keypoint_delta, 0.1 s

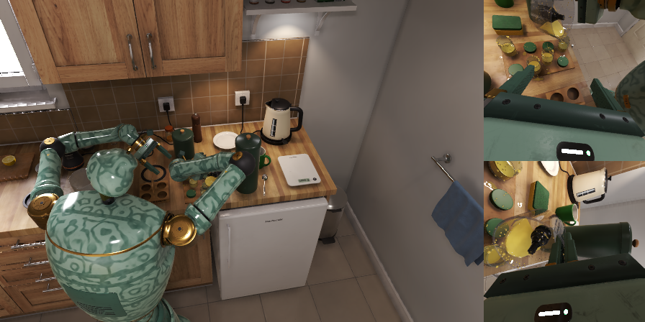R -100 1042 1142, 61 43 67, 30 -90 30, 4. L -330 1054 1150, 74 62 -25, -29 -5 -96, 110. Base. Camera 1215, 2 67 74, 100 -2 0

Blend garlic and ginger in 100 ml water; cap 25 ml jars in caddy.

R496502495504488504501496501 L500500499500500501500500502 B500500500
